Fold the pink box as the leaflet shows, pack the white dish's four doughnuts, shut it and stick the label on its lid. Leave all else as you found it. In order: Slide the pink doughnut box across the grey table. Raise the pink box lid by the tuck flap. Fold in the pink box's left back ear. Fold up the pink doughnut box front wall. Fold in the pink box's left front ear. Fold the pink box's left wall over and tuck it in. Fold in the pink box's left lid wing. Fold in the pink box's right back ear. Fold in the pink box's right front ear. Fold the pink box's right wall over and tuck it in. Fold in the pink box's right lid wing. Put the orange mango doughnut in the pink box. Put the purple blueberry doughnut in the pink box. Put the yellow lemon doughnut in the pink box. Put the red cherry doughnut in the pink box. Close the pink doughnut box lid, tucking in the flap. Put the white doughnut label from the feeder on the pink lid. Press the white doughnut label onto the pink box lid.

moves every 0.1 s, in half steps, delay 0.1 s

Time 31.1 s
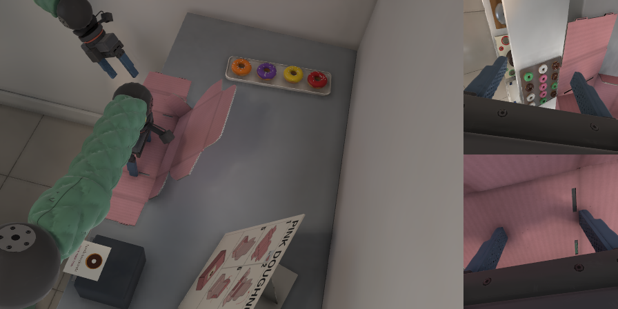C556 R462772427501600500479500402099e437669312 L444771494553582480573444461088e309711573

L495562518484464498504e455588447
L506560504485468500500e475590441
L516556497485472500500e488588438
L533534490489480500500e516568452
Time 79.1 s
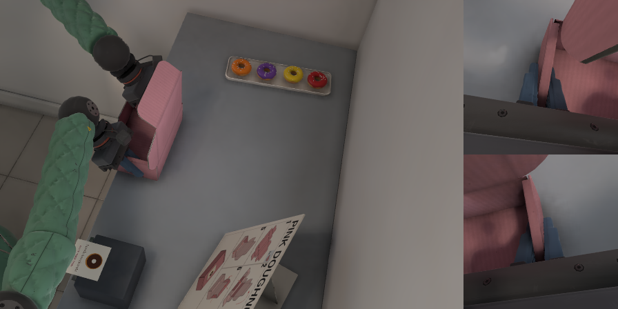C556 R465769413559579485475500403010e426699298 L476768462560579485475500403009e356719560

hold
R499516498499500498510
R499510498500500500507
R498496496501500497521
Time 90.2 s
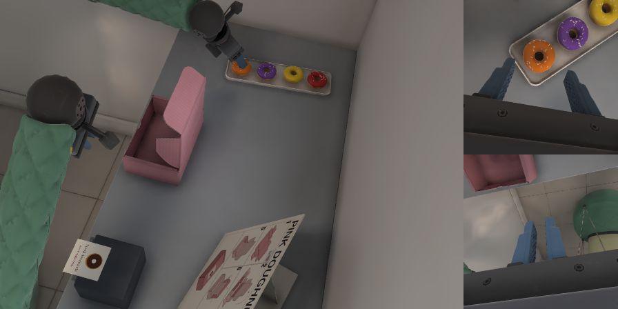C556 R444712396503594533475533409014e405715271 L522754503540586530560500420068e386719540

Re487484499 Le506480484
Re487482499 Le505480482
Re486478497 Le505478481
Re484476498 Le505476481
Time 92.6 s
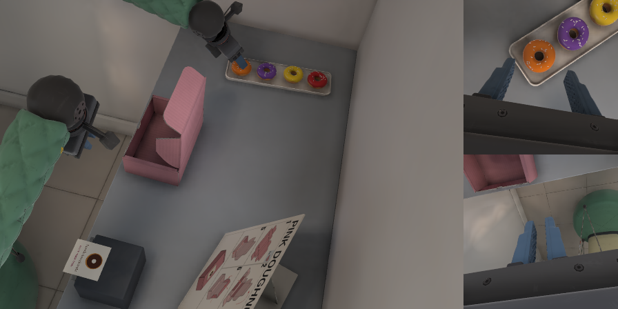C556 R444712396503594533475533409014e389689267 L522755503540586530560500420068e382689531

hold
L497494499
R497496499500498500500 L494494502 B500501498
R496496500 L489494505500498500500 B500503496
R494496502500498500500 L486496508 B501505494
R493496505500496500500 L484496513500496500500 B501506492
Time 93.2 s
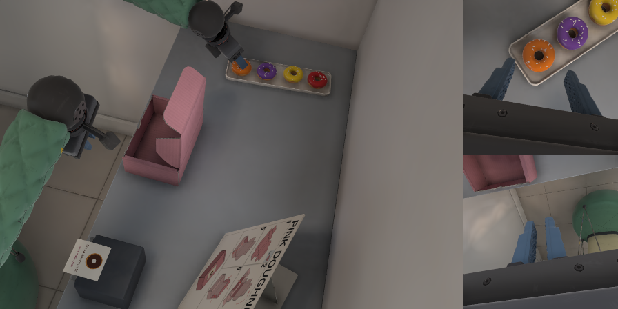C556 R444712396503594533475533409014e389689267 L522755502540586530559500420068e382689532

R496496506500496500500 L480496519500496500500 B501508490
R493498505500496500500 L476494519500496500500 B501509488
R492496506500494500500 L470494522500494500500 B501511486
R491496508500492500500 L466496523500492500500 B502512484
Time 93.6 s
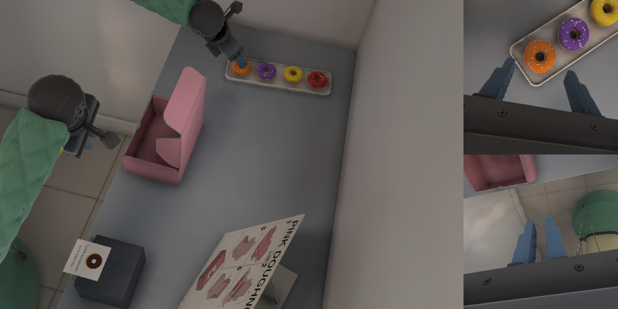C556 R444712396503594533475532409014e386689269 L522754503540587530559500419068e384689536

R491496510502492499500 L466496528500492500500 B502513483
R491498510502494499500 L465496530500492500500 B502514482
R491498508500494500500 L461496532500492500500e481492517 B502515481
R490496511500492500500 L460494535500492500500 B502516480
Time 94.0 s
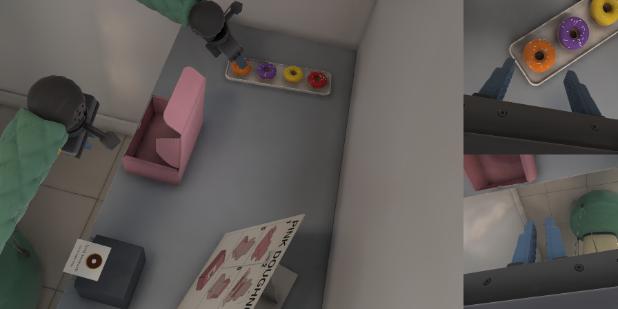C556 R444712396503594533475533409014e382689270 L522755503540587530560500420068e387688541

R490496511500490500500 L460496533500492500500 B502516479
R490498511500490500500 L458498533500492500500 B502517478
R491496510500492500500 L457496536500492500500 B502517478
R490498511500492500500 L458496533500492500500 B502517479
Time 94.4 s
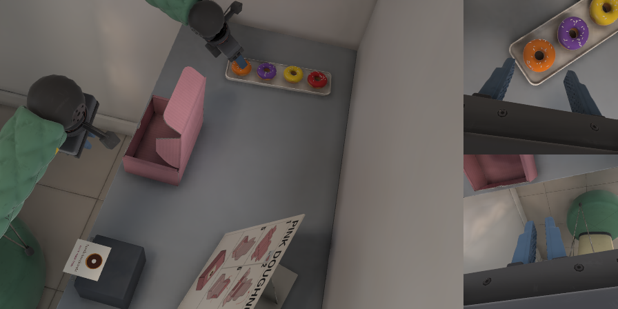C556 R444712396503594533476533409014e377688273 L522755503540587530560500420068e391686549

R490498511500492500500 L458496533500492500500 B502516479
R490496511500492500500 L461496532500492500500 B502515480
R491496508500492500500 L463494531502492499500e486490519 B502515481
R491496508499494498500 L464496528502492499500 B502514482
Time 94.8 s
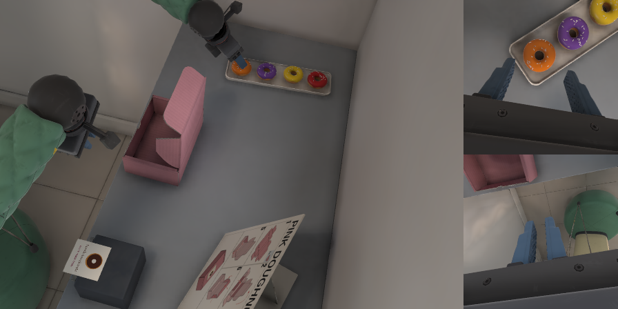C556 R444712396503594533475532409014e372688277 L522754503540587529559500420068e398683558

R491498508500494500500 L468496527500494500500 B502513483
R491498508500494500500 L469496524500494500500 B502512485
R494498507502494499500 L474496520500494500500 B501510487
R493496505 L477496518 B501509489
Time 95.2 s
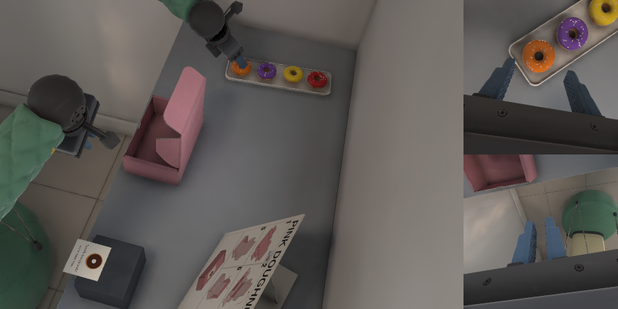C556 R444712396503594533475532409014e369688279 L523755503541586530559500420068e401680562

R493496503500496500500 L480494515500496500500 B501508491
L483496512 B501506492
R496498502 L488498507 B501504494
hold
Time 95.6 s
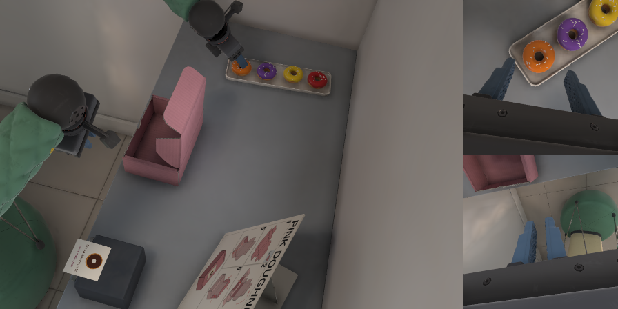C556 R444712396503594533475533409014e367689280 L523755503540587529559500419068e405679565

L496494500
hold
hold
hold
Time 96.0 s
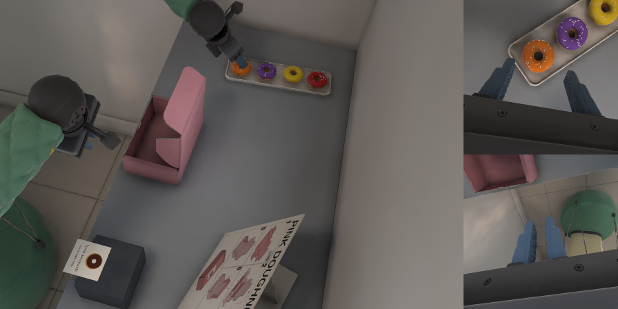C556 R444712396503594533475533409014e367689281 L523755503540587529559500419068e405679566

hold
hold
hold
hold
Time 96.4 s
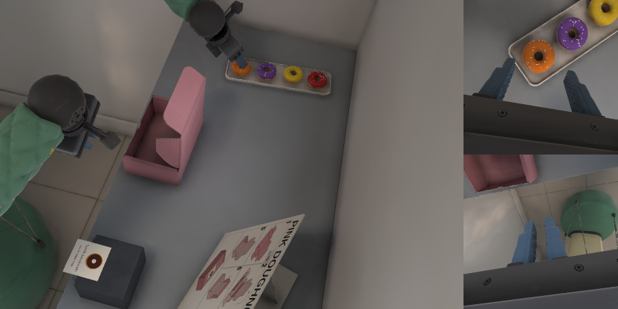C556 R444712396503594533475533409014e367689281 L523755503540587529559500419068e405679566

Le494528481
Le480552469
Le473564462
L497496499e473566457
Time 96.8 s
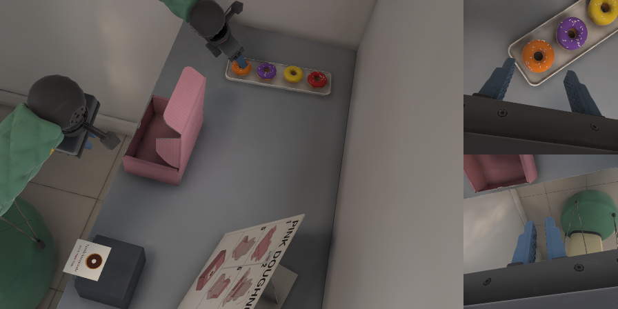C556 R444712396503594533475533409014e367689281 L523754503540587529559500419068e402683564

Le473566453
Le471566449
Le474564446
Le475562443
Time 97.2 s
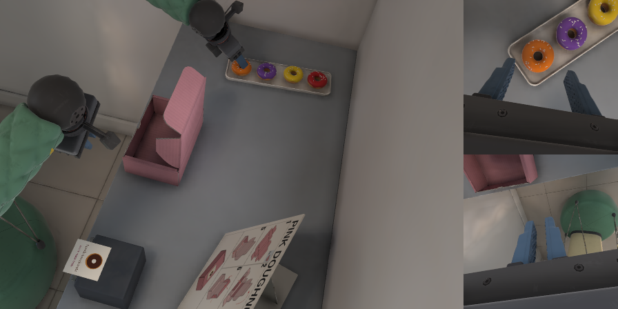C556 R444712396503594533475533409014e367689281 L523754503540587529559500419068e395696556

Le476562439
Le476560434
Le479558431
Le482554427
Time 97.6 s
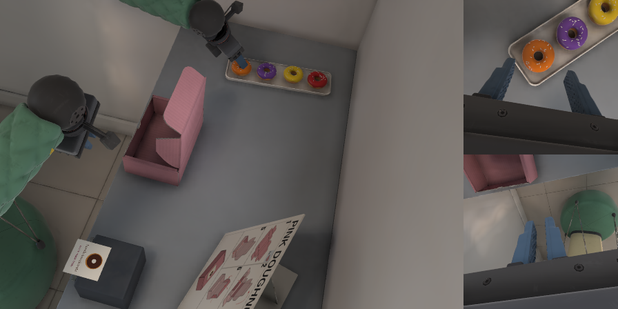C556 R444712396503594533475533409014e367689281 L523754503540587529559500419068e386711542

L497496499e483550425
Le486548421
Le489542424
Le497526449
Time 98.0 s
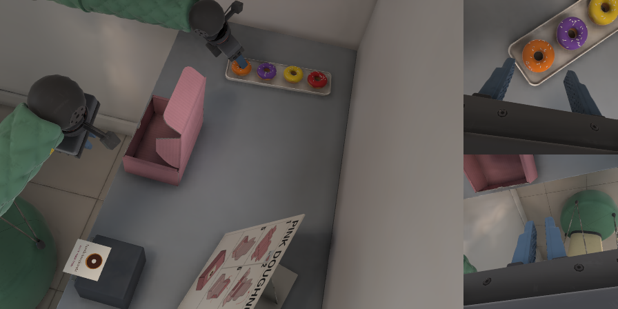C556 R444712396503594533475533409014e367689281 L523754503540587529559500419068e382719531

L498496501
hold
hold
hold
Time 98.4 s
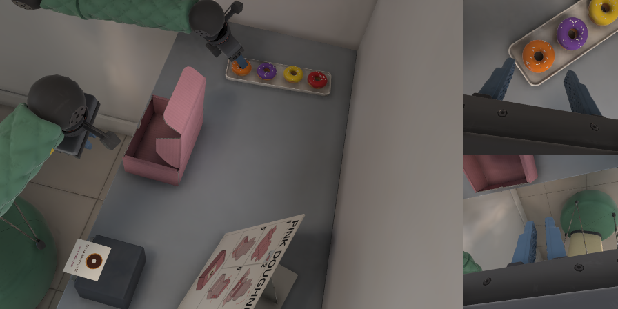C556 R444712396503594533475533409014e367689281 L523755503540587529559500419068e381722525

L508514508
L518534516500502500500
L526550524
L529552527500504500500
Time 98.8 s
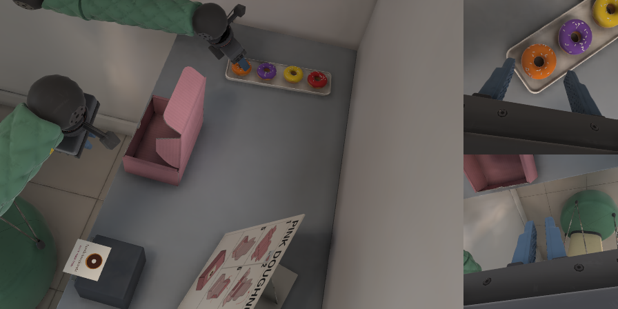C556 R444712396503594533475533409014e367689281 L526761506540587529558500419068e382722525

L521548519
L508536509
L499518503
L497502499
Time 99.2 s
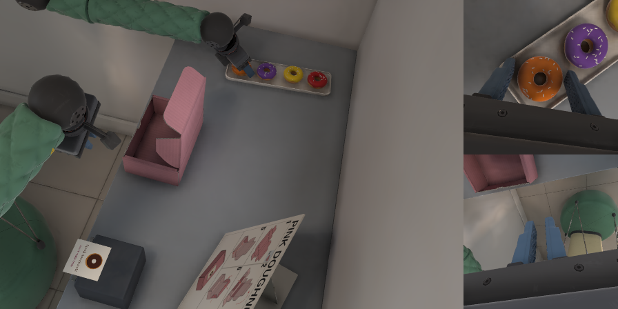C556 R444712396503594533475533409014e367689281 L530770509541587528557500418068e384722524

L497496499
L497496499500500500497
hold
L498496501500500500497
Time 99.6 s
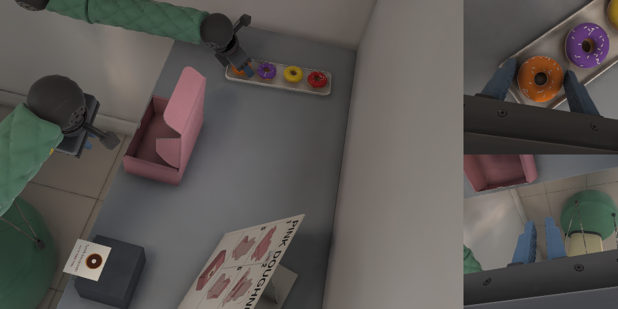C556 R444712396503594533475533409014e367689281 L530770509541587528557500418065e384722524

hold
L497496499502500499497
hold
L497496499500500500497
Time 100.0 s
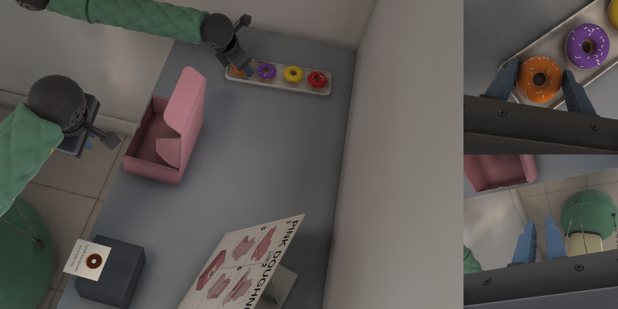C556 R444712396503594533475533409014e367689281 L530770509541587529557500418059e384722524

L497496499
hold
L497496499500500500497
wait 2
L497496499499500498497
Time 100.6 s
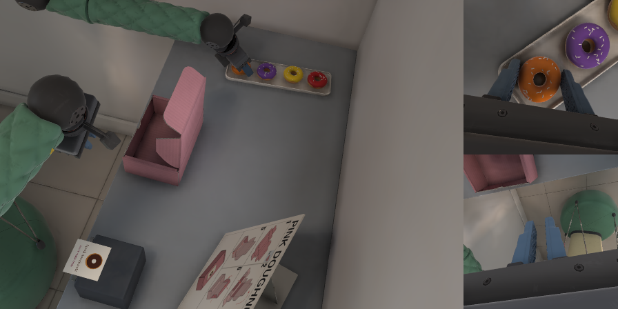C556 R444712396503594533475533409014e367689281 L530770509541587529557500418055e384722524

hold
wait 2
L497496499500500500497
L497496499500500500496
L497492499500500500508
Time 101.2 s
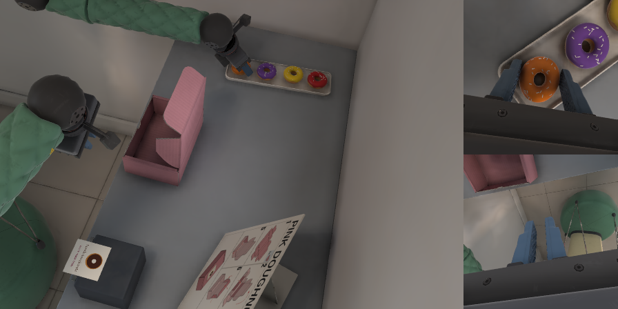C556 R444712396503594533475533409014e367689281 L530770509541587528557500418051e384722524

L497470499
L497446499500502500508
L485432491500508500500
L469432483502514499500e493488529
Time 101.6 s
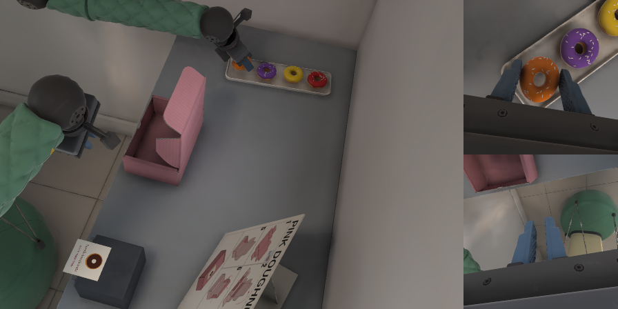C556 R444712396503594533475533409014e367689281 L529763509541587528556500417051e384721525

L451452471502524499500
L438470463500534500500
L431482460498538501500
L429482457500538500500
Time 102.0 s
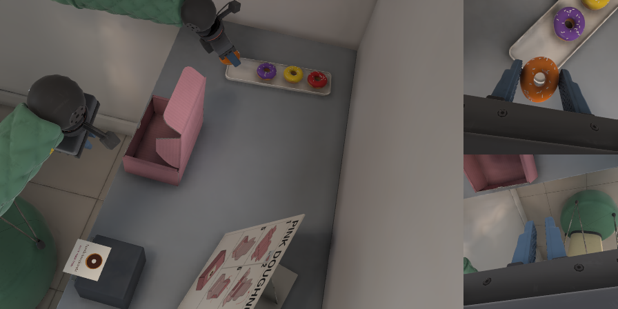C556 R444712396503594533475533409014e367689281 L519754502546586520539500408050e376719534

L428484455500538500500
L428484455500540500500
L429484457500540500500
L427482457500538500500
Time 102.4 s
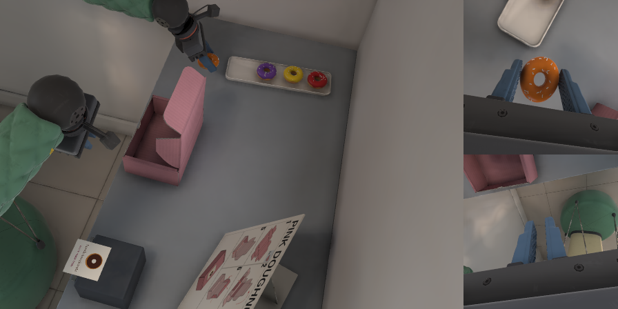C556 R444712396503594533475533409014e367689281 L504751493550586506511501401050e365716545

L426484454498538501500
L428484448498538501500
L433486431500532500500
L438490411500526500500
